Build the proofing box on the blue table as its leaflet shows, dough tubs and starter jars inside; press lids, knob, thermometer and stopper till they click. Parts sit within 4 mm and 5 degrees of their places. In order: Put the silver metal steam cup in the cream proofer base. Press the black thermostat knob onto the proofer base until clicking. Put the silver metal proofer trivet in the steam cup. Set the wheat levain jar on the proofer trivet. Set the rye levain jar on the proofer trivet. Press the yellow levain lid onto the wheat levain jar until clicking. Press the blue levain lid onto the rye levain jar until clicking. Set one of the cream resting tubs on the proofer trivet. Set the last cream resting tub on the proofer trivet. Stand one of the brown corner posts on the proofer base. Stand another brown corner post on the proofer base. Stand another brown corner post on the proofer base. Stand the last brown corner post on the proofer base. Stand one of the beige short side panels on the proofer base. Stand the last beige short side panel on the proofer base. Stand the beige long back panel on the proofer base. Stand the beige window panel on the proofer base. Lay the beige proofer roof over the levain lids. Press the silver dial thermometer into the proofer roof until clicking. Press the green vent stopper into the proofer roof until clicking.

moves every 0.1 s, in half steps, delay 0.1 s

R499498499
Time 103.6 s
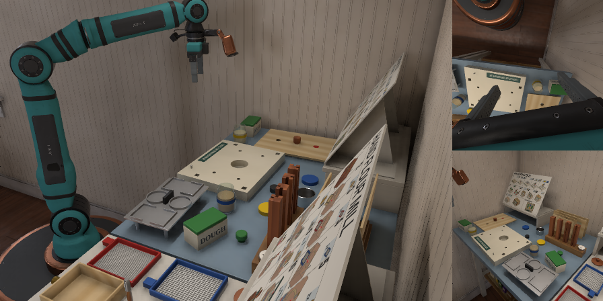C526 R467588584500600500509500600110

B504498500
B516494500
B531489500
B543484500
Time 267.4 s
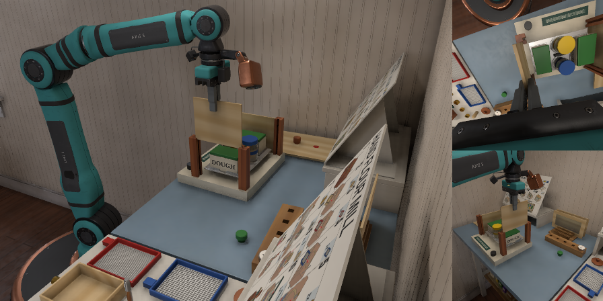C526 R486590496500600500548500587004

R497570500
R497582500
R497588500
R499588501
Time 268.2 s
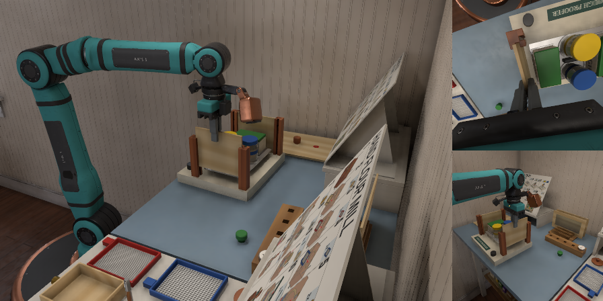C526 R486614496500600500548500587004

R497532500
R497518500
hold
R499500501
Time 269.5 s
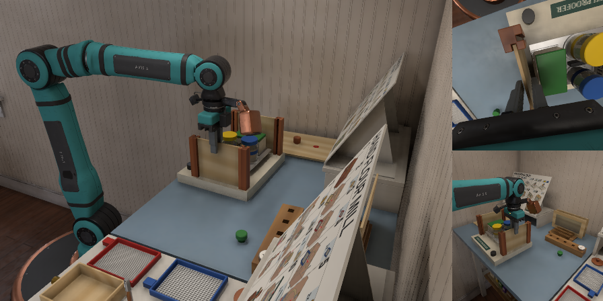C526 R486621496500600500548500587016

R512426489500494500500
R537426472499484501500
R569442446499470501500
R600466423499454501500
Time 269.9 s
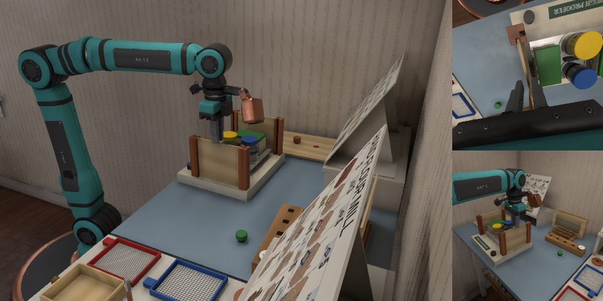C526 R490610494500600500544500590016

R621484407497442500500
R630494399497434500504
R631498398497428500500
R631500398496424501506
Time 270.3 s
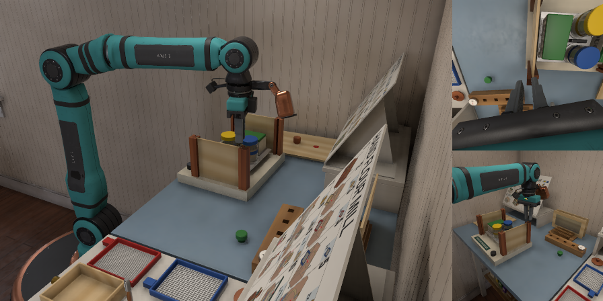C526 R509607479500600499513501599020

R633500399494422500500
R631498401496422498500
R631498403496422498500
R630498402497422497500
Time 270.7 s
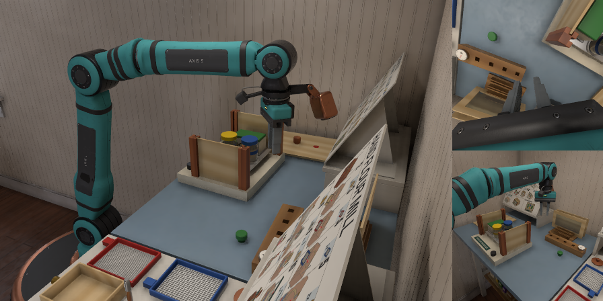C526 R528607465501600497475503597024

R632500402497422497500
R634500401497424497503
R635502399496428496500
R632504402497434497500
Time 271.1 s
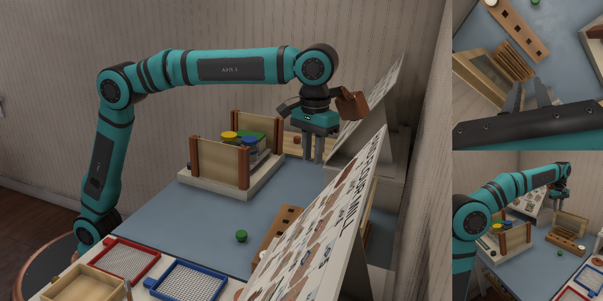C526 R550607449503600497436504576027

R627506407497442497500
R603514423497456497500
R569526448499472499500
R535526473
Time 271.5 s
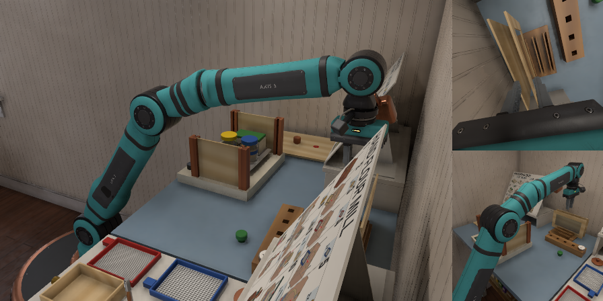C526 R571609433506600497414506550027

R513516491
R504506499
R501500501499500499500
hold
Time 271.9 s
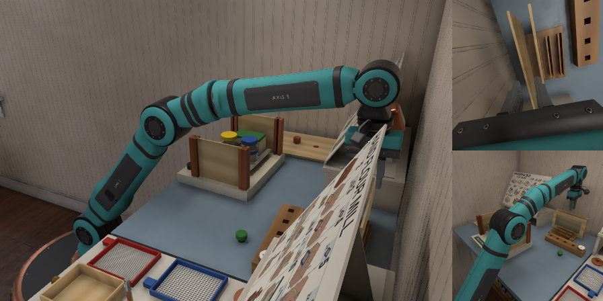C526 R576612429506600498411507545027

hold
R497514503
R497532503
R497552503
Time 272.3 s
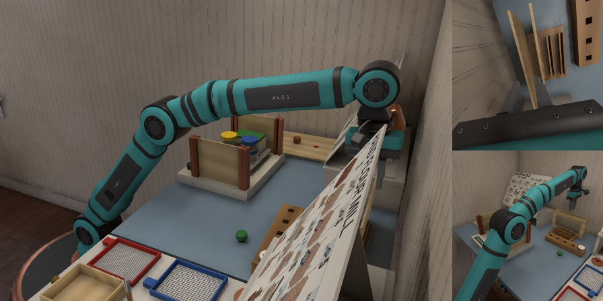C526 R576613429507600497411507545027

R497560503
R499554501
R497540503500500500488
R494522505
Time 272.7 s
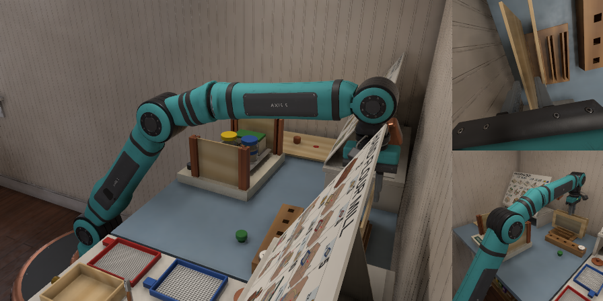C526 R576622429506600497411507545027

R490508507
R490500507
hold
hold
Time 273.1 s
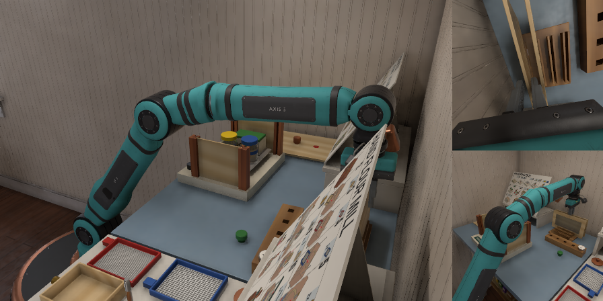C526 R575625430506600497411507545015

hold
R499496501500500500485
hold
hold
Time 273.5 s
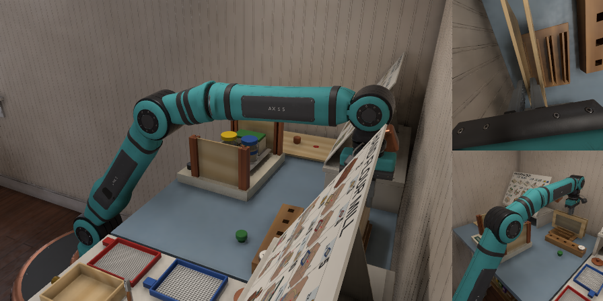C526 R575625430506600497411507545005

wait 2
R497486503
R497474503
R498454504
R498442504
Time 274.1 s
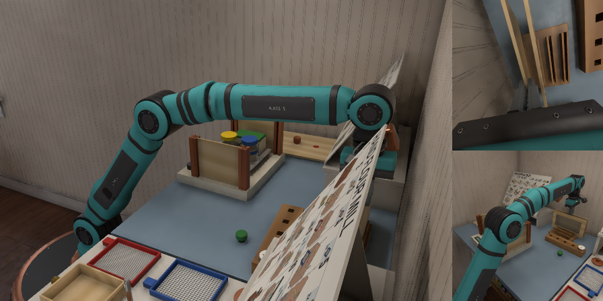C526 R575624430506600497411507545004

R498442504
R497452503
R499468501
hold
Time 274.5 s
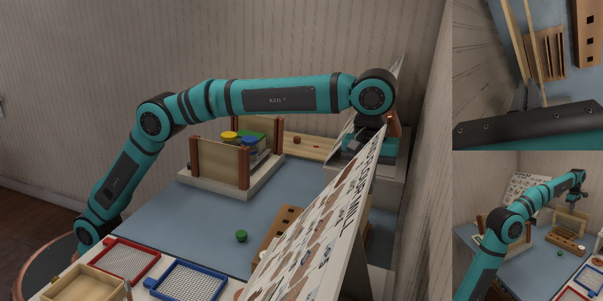C526 R575616430506600497411507545004

R499492501
hold
hold
R497478503499500499500
R497456503
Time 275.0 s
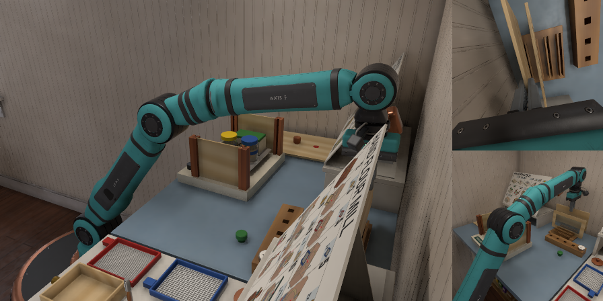C526 R575614430506600497411507545004

R495420507496500496500
R491390511496500493500
R478362523496500493500
R463350536497500494500
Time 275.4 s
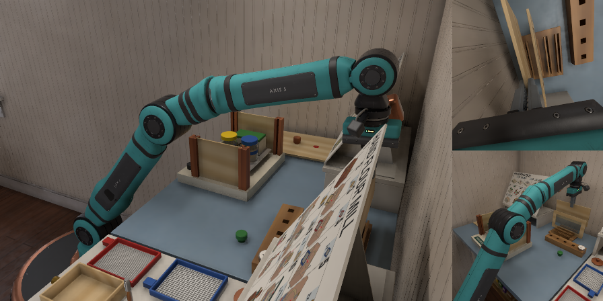C526 R575604430508600496411509545004

R439364561
R419390584500502500500
R404426603503502503500
R398456617504502507500
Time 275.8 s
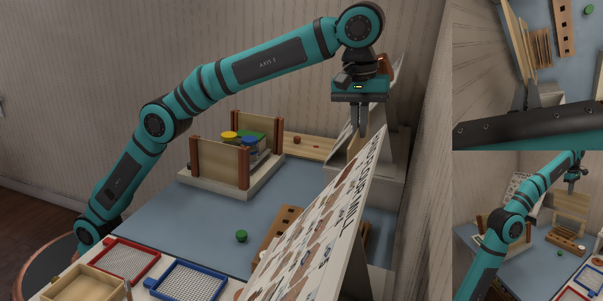C526 R565581440510599495411511545004

R398482629505502509500
R399492639505502509500
R403496649505502509500
R407496654505502509500
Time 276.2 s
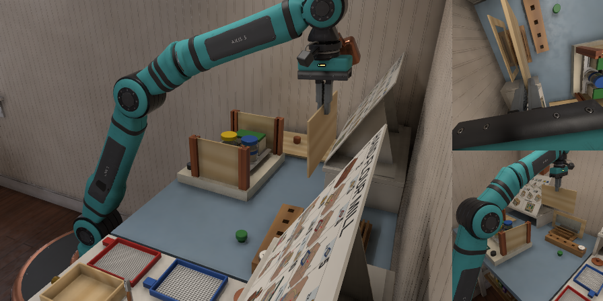C526 R551578458506600497412507546004

R415498657504502507500
R420496659504502504500
R422496659503502503500
R424496658503502503500
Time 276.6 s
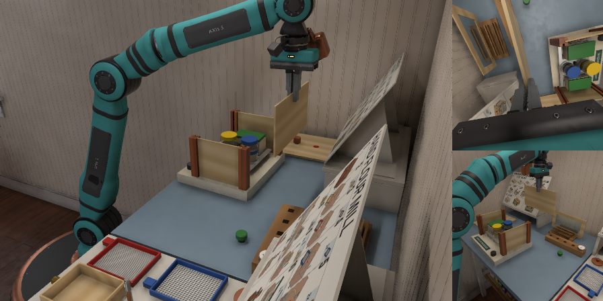C526 R537578483502600499412502547004

R430502644
R438508626
R456520588
R473532551503500500500
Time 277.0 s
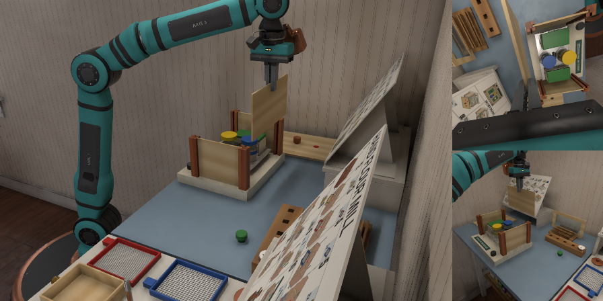C526 R525578507501600499412501548004

R489532521
hold
hold
hold
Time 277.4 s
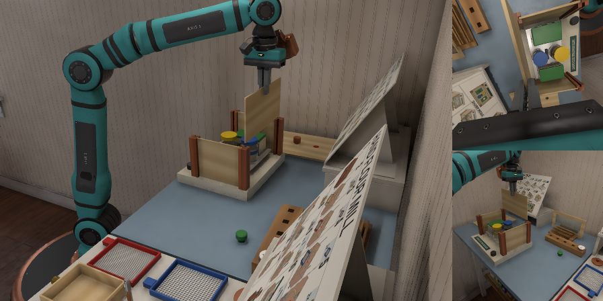C526 R522583513500600500412500548004

hold
hold
hold
hold
R499498499
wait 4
R497498500
R496502498
R496506498
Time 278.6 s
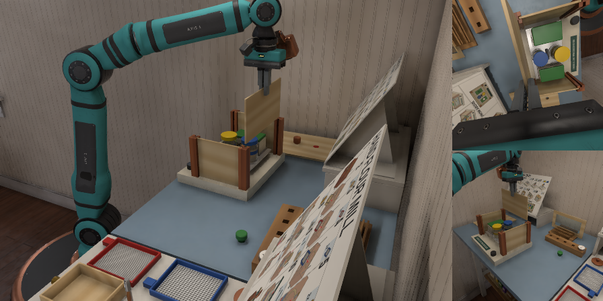C526 R522584513500600500412500548004

R496510498
R497512500
R497512500
R499510501
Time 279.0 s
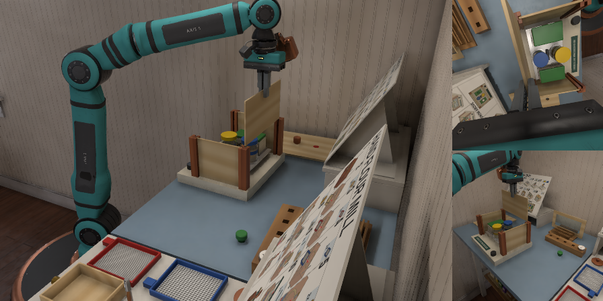C526 R522585513500600500412500548004

hold
hold
hold
hold
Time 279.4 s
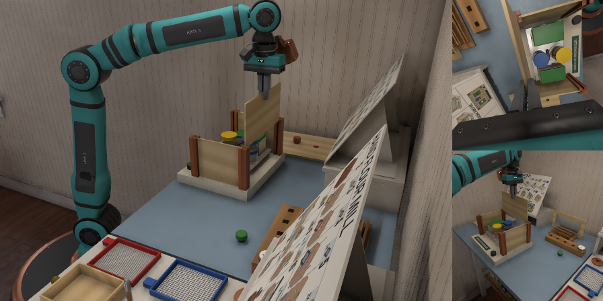C526 R522587513500600500412500548004

R497510500
R497526500
R497550500
R497568500
R497582500
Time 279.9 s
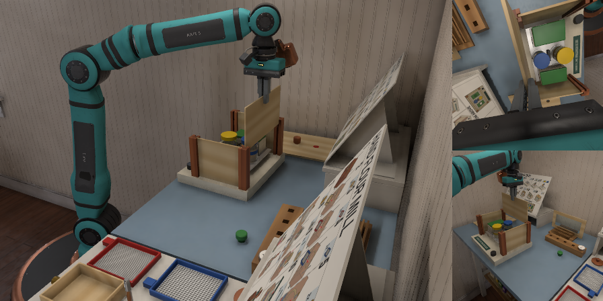C526 R522591513500600500412500548004

R496586501
R497588500
R497586500
R497576500
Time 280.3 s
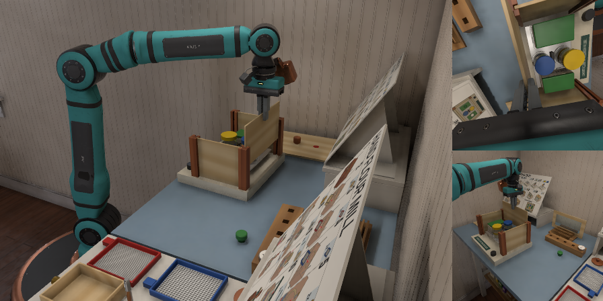C526 R522605513500600500412500548004

R499564501
R499546501
R499532501
R497518500
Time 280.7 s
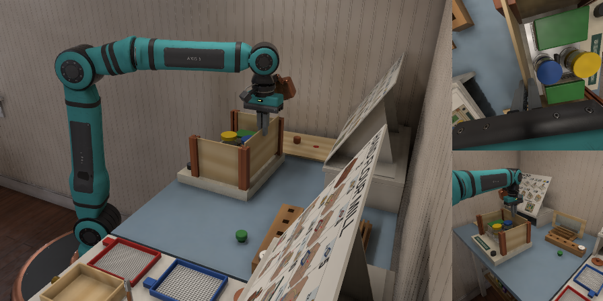C526 R522617513500600500412500548004

hold
hold
hold
R499498501500500500512
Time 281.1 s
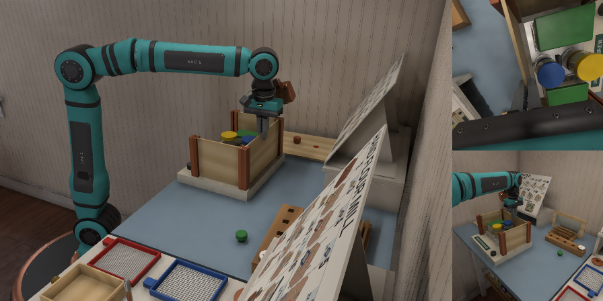C526 R522620513500600500412500548004

hold
hold
hold
R499494499
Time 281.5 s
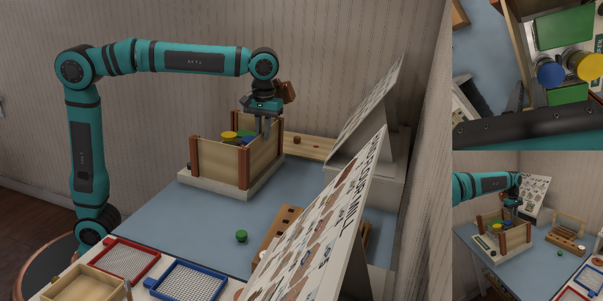C526 R522620513500600500412500548016

R499480499
R499460499
R500426497
R503398492
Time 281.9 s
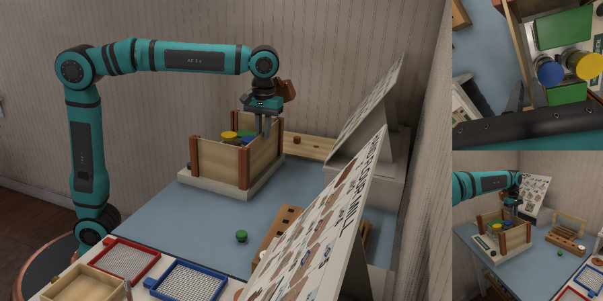C526 R522617513500600500412500548016

R516378470
R531374442
R551390411499500499500
R565412384497498497504
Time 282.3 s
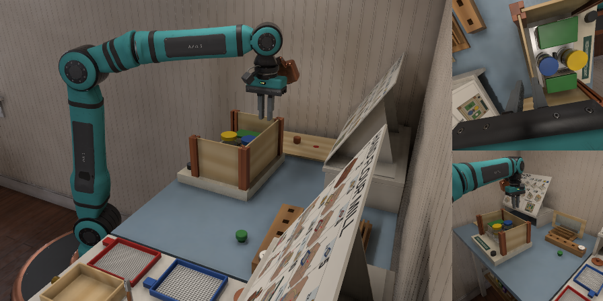C526 R524600509501600500412500548016

R575440368
R578460357497498497504
R578476351497498497500
R580488347497498497503
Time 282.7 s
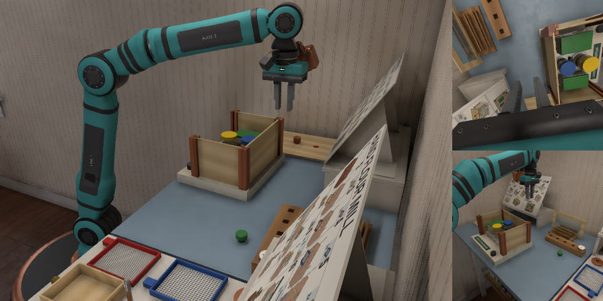C526 R538587487502600500412502547023

R580498347497498497500
R581508348496498496500
R581518351
R578530354
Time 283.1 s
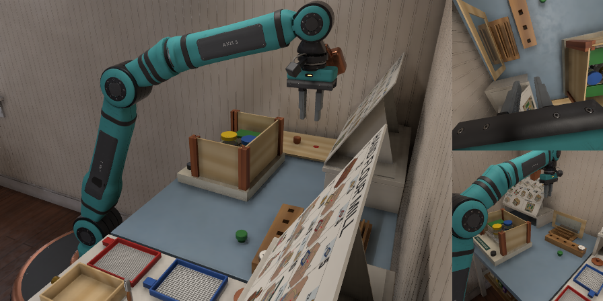C526 R549587465504600499411504546026

R577552361496498498500
R572574373
R557594402497498497500
R540602431497500497500
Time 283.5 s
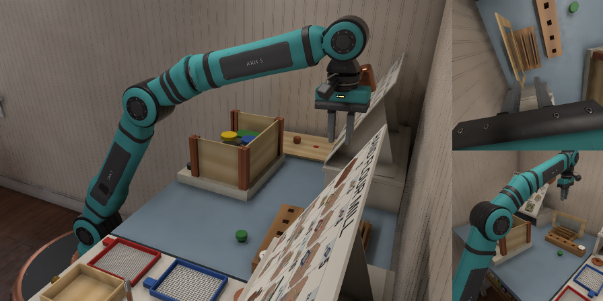C526 R562594442505600498411505545026

R520592463497500497500
R508572485
R502544496
hold
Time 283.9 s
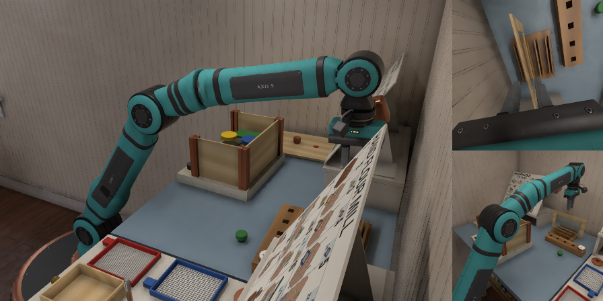C526 R568610433506600497411507545026

hold
hold
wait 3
R498496504
R498496507
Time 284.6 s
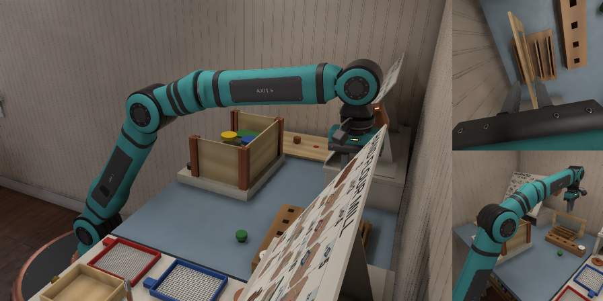C526 R568612433506600497411507545026

hold
R498496504
hold
hold
R497514503
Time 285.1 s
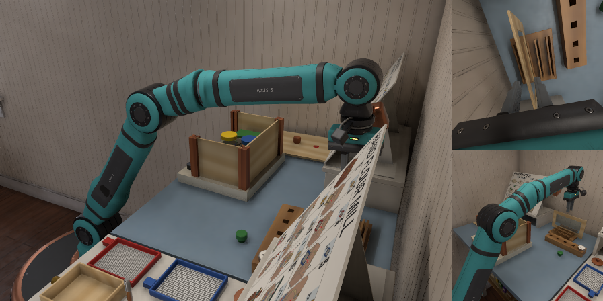C526 R568612433506600497411507545026

R497532503
R498552504
R498562504
R498554504
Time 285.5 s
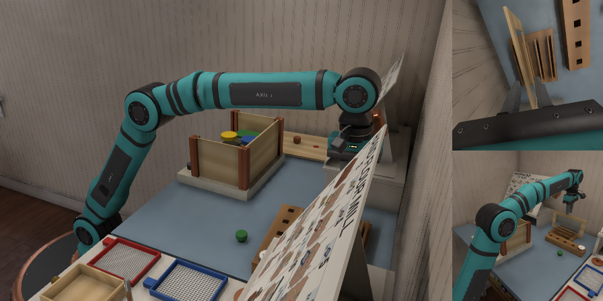C526 R568618434506600497411507545026

R497540503500500500489
R493522504
R490510507
hold
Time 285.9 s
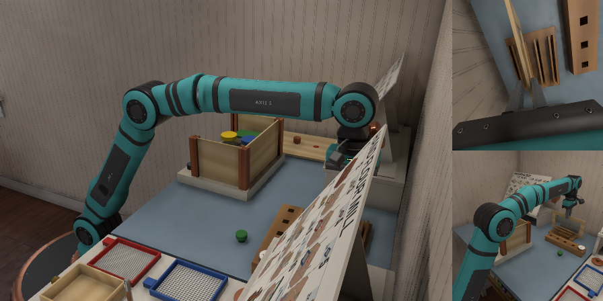C526 R568625434506600497411507545015

hold
hold
R497496503500500500485
hold
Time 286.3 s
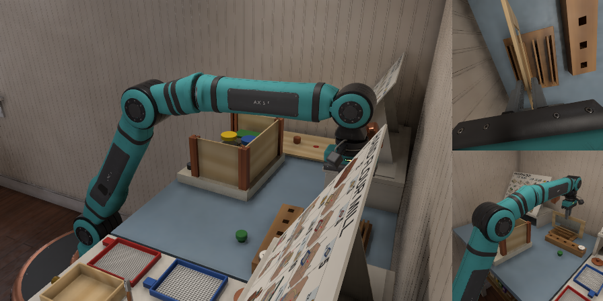C526 R567625434506600497411507545015

hold
hold
hold
R497488503
R497476503
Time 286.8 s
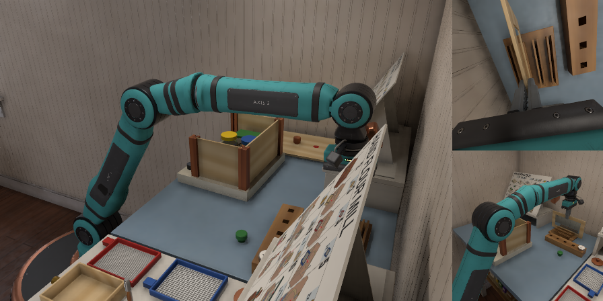C526 R567625434506600497411507545004

R497458503
R499444501
R499444501
R499454501
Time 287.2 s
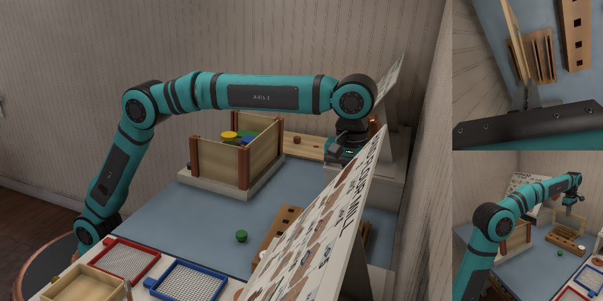C526 R567619434506600497411507545004

hold
hold
hold
R497494503
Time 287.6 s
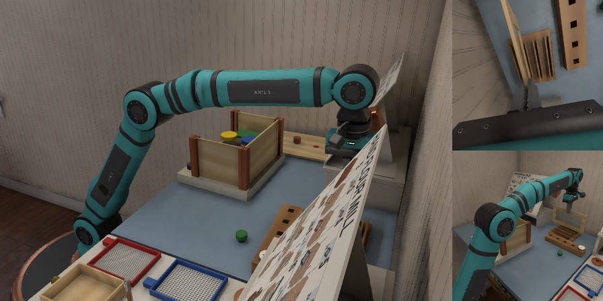C526 R567615434506600497411507545004

hold
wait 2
R497478503
R493456504
R477422507
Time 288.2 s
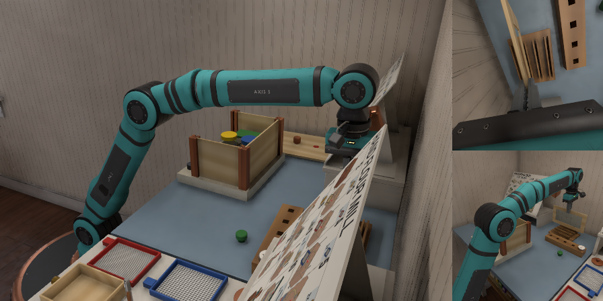C526 R567614434506600497411507545004

R457396515
R424382523
R396380531
R372392540501502501500
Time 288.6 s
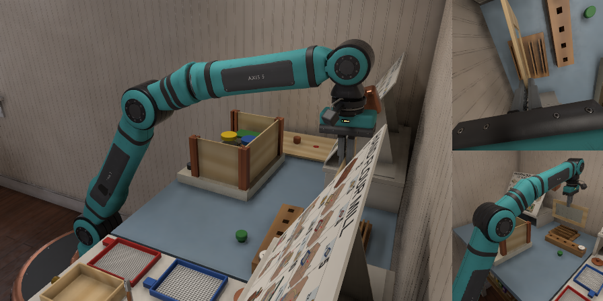C526 R561600436506600497411507545004

R357406548
R351422556501502504500
R349432566
R352442577
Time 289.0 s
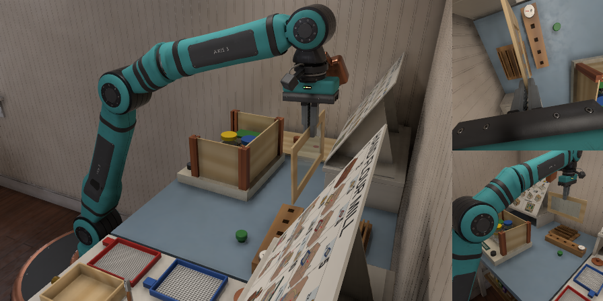C526 R540585443506600497411506546004

R354450592503502503500
R363456608
R373462620503502503500
R388468633
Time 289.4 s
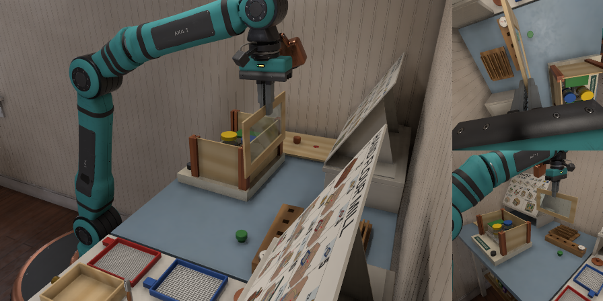C526 R516576456504600498412505546004

R402474645501502504500
R416478654
R428482662
R438486667503500503500
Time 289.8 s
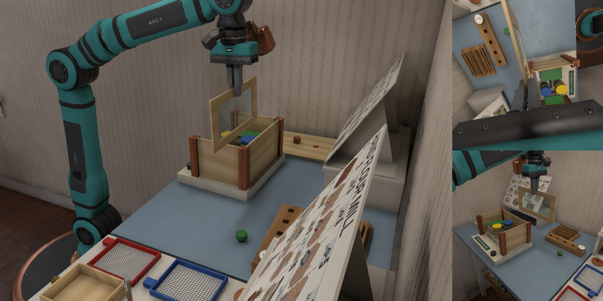C526 R499572479502600498412503547004

R446488670
R456490672504502502500
R460492671
R466496660
